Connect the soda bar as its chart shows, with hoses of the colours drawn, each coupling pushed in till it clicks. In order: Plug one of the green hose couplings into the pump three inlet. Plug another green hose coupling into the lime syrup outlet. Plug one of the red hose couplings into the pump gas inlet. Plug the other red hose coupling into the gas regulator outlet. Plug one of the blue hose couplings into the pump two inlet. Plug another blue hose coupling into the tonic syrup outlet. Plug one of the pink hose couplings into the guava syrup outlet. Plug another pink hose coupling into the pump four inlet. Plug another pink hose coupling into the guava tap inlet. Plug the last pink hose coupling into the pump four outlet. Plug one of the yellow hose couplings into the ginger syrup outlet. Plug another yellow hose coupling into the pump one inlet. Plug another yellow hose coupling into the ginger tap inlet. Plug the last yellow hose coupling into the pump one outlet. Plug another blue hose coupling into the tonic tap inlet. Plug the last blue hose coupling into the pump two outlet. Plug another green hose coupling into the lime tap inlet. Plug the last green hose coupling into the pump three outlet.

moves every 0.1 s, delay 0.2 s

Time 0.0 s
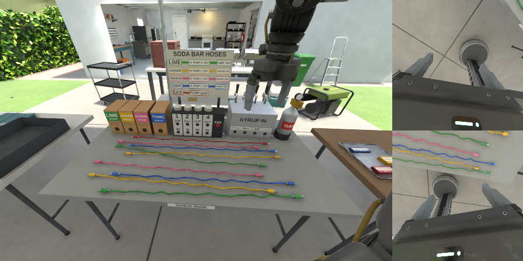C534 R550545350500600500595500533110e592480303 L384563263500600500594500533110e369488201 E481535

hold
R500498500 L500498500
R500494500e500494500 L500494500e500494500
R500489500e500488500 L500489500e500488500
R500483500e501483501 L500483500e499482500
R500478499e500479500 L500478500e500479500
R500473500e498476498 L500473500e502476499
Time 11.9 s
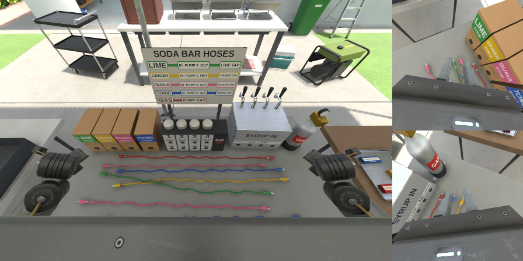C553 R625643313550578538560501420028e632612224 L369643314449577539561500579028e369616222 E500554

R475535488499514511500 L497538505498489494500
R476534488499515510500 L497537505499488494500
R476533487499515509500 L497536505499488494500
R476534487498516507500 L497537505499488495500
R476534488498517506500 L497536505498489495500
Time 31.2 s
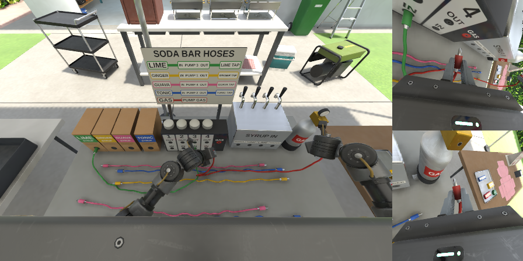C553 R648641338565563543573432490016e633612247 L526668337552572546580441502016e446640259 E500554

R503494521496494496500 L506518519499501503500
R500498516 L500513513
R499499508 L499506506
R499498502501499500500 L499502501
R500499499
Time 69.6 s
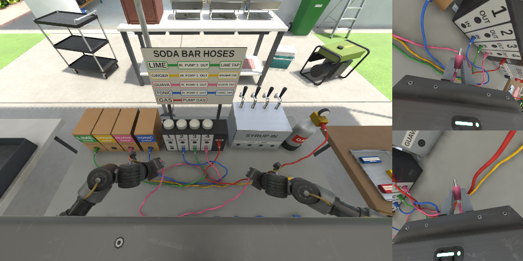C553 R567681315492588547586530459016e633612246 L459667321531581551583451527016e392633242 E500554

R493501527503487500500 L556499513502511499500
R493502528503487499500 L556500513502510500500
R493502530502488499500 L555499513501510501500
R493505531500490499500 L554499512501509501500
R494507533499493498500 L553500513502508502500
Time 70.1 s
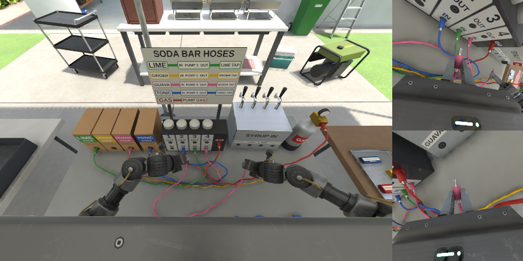C553 R564683329482585549593531481016e631613255 L488667328541578546586449509016e412639253 E500554

R494512533498494498500e483504532 L549505516501504507500
R496515531497494498500 L541510520499501512500
R499517526498494499500 L527517524499500512500
R500517520499494500500 L515521525499500509500
R500512513500496500500 L505519520
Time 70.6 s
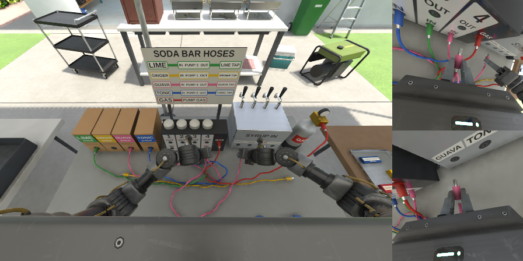C554 R561689346478587544596528493016e621616271 L514670338534584542592462500016e433636274 E500554

R500507509 L500513512500500501500
L498507505
hold
hold
hold
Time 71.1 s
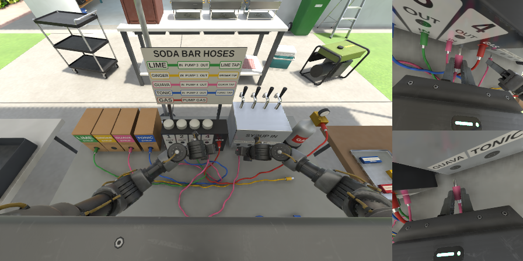C553 R561693351476587543596528497016e619616274 L516677345531585542594466500016e435633280 E500554

R500500500
hold
L499499500
hold
hold
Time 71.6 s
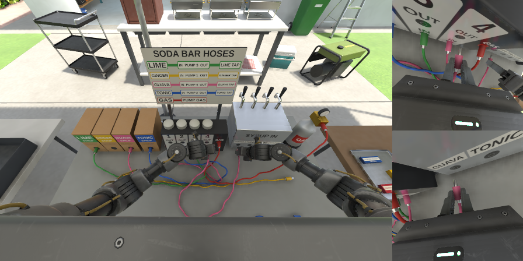C553 R561693350476587543596528496016e619616274 L515676345531585542594466500016e435633280 E500554

L500500500
hold
R502500503 L498501503e499498504
R505500508498500499500 L494501508499499500500e501497505
R505500512 L494501512498499500500
R503500513 L497501512
R502501510 L499500511
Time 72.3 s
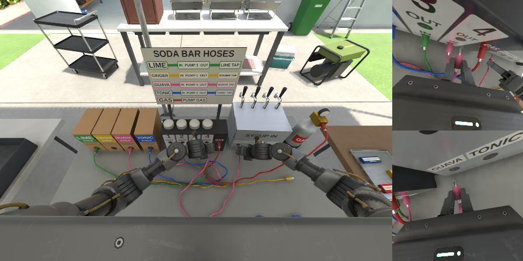C553 R562693352477588542596527496016e618616275 L514677346531585542594466501016e434633281 E500554

R501499510 L500499509
R500499513 L500499512
R501499519501501500500 L498500519501499500500
R501499522 L497500522
R501499520502502500500 L497501519
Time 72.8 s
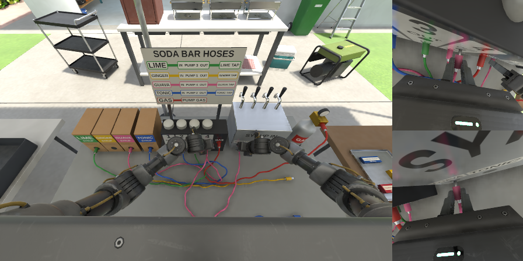C553 R562693358477588541596527496016e615616280 L514677352531586541594466501016e436631284 E500554

R501499518 L498501518
R502499517
R501499514 L497501514
hold
hold
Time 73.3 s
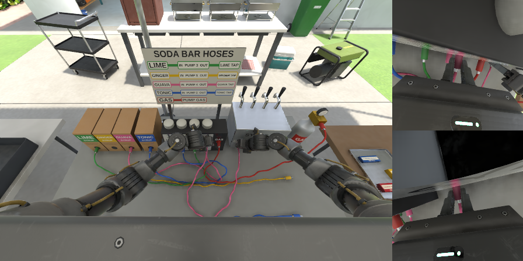C553 R563694363477588541596527495016e613616285 L514677356531586540594466501016e438630288 E500554

R501499508502501501500 L498500509
R500499503501500500500 L498500503501498500500
R500499499500500500500 L498499500501499500500
R499499497 L498499498
R499499498500500500500 L498499498500499500500
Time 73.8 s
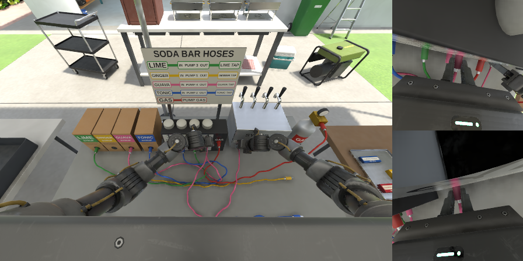C553 R563693360477588541596527496016e614616281 L514677354531586541594466501016e437631285 E500554

R499499499500500500512 L498499499500499500512
hold
hold
hold
R500500499
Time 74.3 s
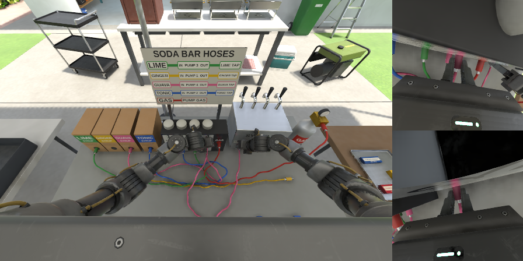C554 R563693360477588541596527495016e614616281 L514677354531586541594465501020e437631284 E500554

L500501500
hold
hold
hold
R502491491 L496491490
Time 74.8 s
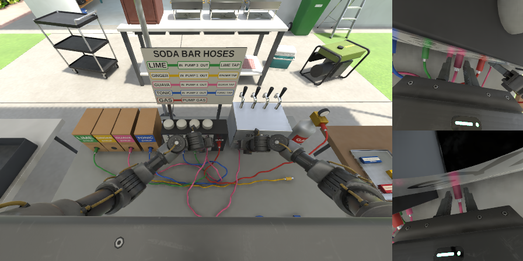C554 R563693360477588541596527496028e614616281 L513677354531586541594466502028e437631284 E500554

R504483482 L492482479501500499500e492509484
R507476471502502499500 L485476469503498495500e480514472
R508473464504503499500 L478475464505496492500e467516463
R510474459506503499500 L467483464505495489500e454513459
R510478459507503500500 L460493467503494489500e447508459
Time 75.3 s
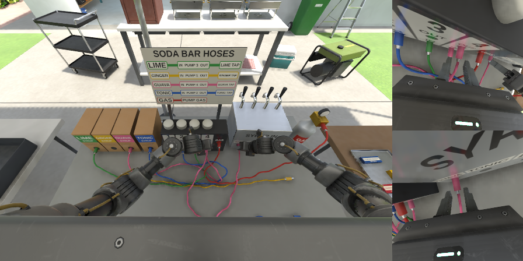C554 R565686351478588543596527494028e623613272 L509670344534583544592461502028e429636273 E500554

R510483457505506501500e528485462 L454502472500491492500e450503460
R511487456501511502500 L451505474498489495500e457500461
R513490456499515502500 L450507474496487498500e461497461
R512492458498516502500 L450507474495486499500e464495463
R511494460497516502500 L448507474495486500500
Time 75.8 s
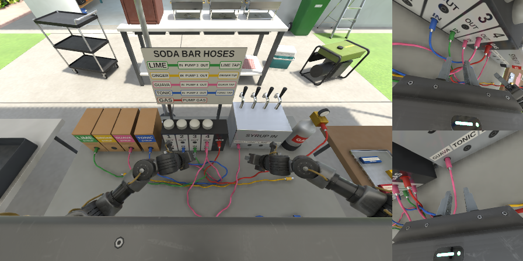C553 R570677332483584551595528487028e635607257 L490668330538577550585449513028e410638257 E500554

R510496462496516502500 L448507473495486501500
R509498465496517502500 L448507474495485502500
R509500467496517502500 L449507474495484502500e470485465
R509500468496516502500 L449507474495484502500e472483465
R509500468495516501500 L448506474495483503500e476483465
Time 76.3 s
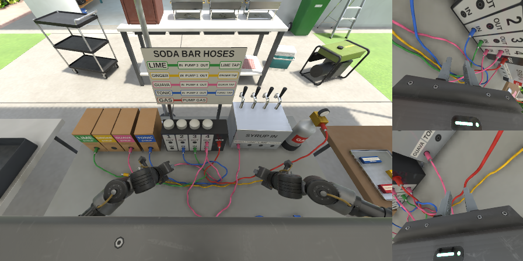C553 R576674310495587549585529455028e641603242 L461672315523583551578452541028e389632234 E500554

R508500469495516501500 L447507474494482503500e481483464
R508501470495516501500 L447507474494482504500
R508502470495516501500 L447507474494482504500
R507503471495516500500e503496498 L447507473494482505500
R507504471495516500500e505492510 L446506474495482505500
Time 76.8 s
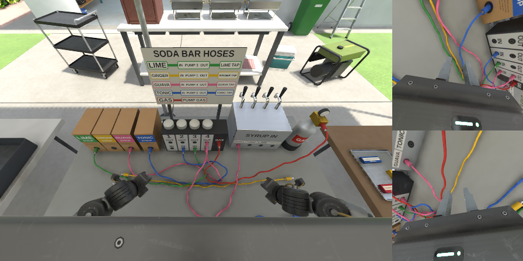C553 R580674295505591542569527433028e642601237 L437675302506588548565460565028e381625219 E500554

R508506473494516499500e504494509 L447506475495482505500e481478481
R508508473494516498500e499501499 L445507474494482506500e474473490
R507509473494516498500e495507491 L446507474494483507500e472471497
R506510474494515498500e494510490 L449507475494485506500e481478496
R505511477495514497500e493511491 L452506477494486506500e500492485
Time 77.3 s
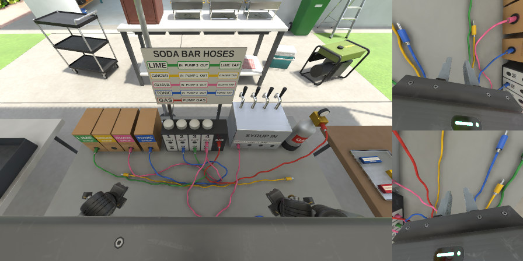C554 R585677279518594529545519413028e643600236 L407679286483592536541474587028e368610207 E500554

R506511479495514496500e491513492 L451506476494486506500e514504479
R507511480495515494500e489515492 L443507470492484507500e523512474
R506512478495515493500e488515492 L440509467491484508500e548528470
R506513476495514493500e488514492 L447511469490485507500e568543477
R507514475495513494500e490511492 L457515471490487505500e549532489
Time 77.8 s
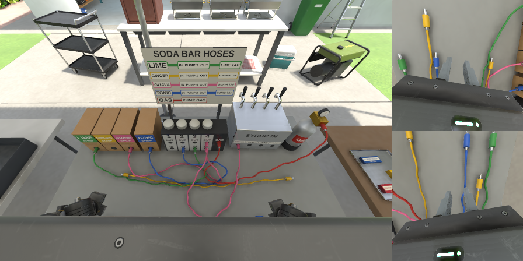C554 R588683267530594514521508403028e638606231 L382682274466592520520486597028e375611197 E500554

R507514477496512495500 L466516477492489503500e510506499
R505512482498509497500 L474514485495492502500e486491501
R502509486498506498500 L482512490497495501500
R502505491499503499500 L491507494
hold
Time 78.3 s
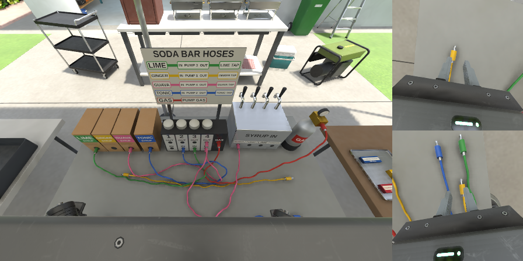C553 R591689256540592501501501400028e635610228 L363689263458591501502499600028e382615194 E500554

R501501499 L500500500
hold
hold
L500500500
R500500500500500500485
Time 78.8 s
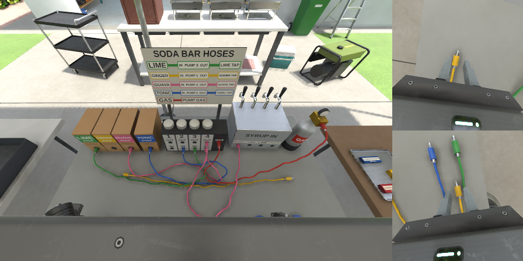C553 R591690255540592500499500400028e634610228 L361690262458591500501500600028e381614195 E500554

R509501501500501500500 L501507499
R522503504500502499500 L501517499500501499500
R530504505 L500522498
R530505506500501499500 L500522499
R522508504501501499500 L500519500
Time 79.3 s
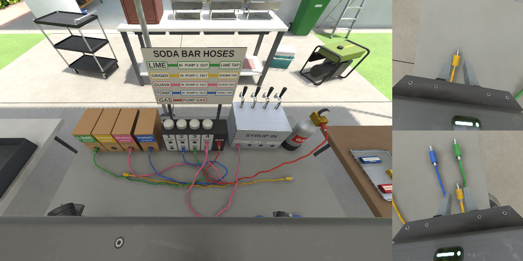C553 R597691256541591499497500400028e635608222 L361694262459591500501500600028e374609196 E500554

R511513502 L500515500e491497509
R504517502 L500509500e494498506
R501520501 L500505500e497499503
R500518500 Le500500501
R500513500500500500517 L500501500500500500472
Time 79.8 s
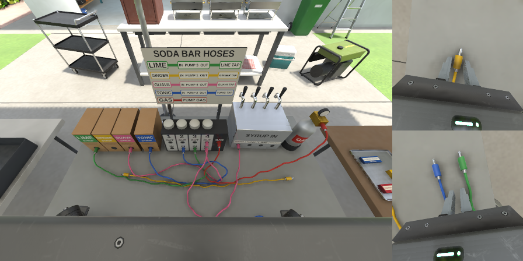C553 R604697257541591499496500400013e630611214 L361702261459591501502500600028e370608200 E500554

R500507497 L500500500
R500503492
R500500493
R500500497
hold
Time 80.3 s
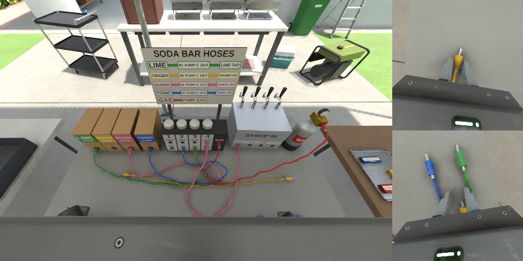C553 R604702256541591498496500400030e628612213 L361702261459591501502500600017e370608200 E500554

hold
hold
hold
hold
R491500500
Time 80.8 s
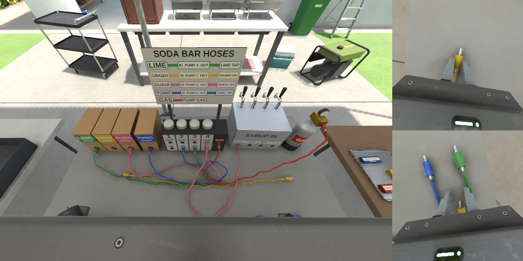C553 R604702255541591499496500400030e629612213 L361702261459591501502500600016e371608200 E500554

R483500501
R480500502
R479500501
R479500500500499500500
R481500499500499500470
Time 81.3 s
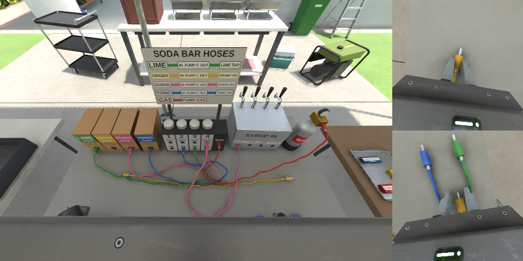C554 R597702255542591499496500400030e631613224 L361702261459591501502500600016e370608200 E500554

R488501499
R495502499
hold
hold
hold
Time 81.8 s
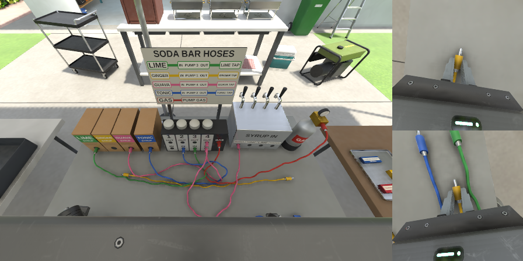C553 R592703255542591499497500400017e630615231 L361703261459591501502500600016e371608200 E500554

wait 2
R498487500 L503490500
R495473501500499502500 L505480500500501500500
R493461504501494506500 L506474501500506500500e502494489
R490458505502490510500 L506475503500511500500e493488493
R488461509504488513500 L505480504500514499500e487483498
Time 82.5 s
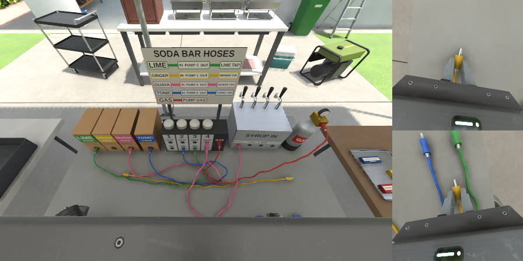C554 R590695255540592500499501400016e635611234 L363697261459591501503500600016e372607197 E500554

R484469514505488515500 L504486506499514499500e485484501
R478475524507488514500 L503489507499515499500
R472479534510488512500 L503491508499515499500
R468484544512487511500 L502493508498515499500
R465489547512487510500 L502495509498515499500
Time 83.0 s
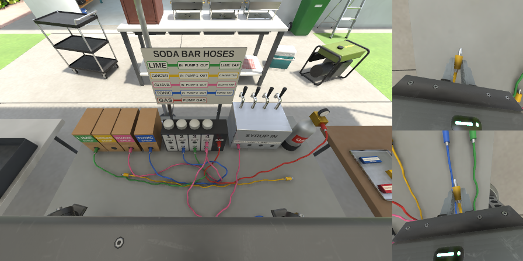C553 R582679264517597515519512402016e643600238 L365689264461592511528501596016e364599198 E500554

R464492549513488509500 L502496510498515499500
R465492549513488508500 L502496510498514499500
R465492549513487507500e487517512 L502497511499514499500
R464492549513487506500e485518513 L502498514499515499500
R463493548513486506500 L502498519499515499500
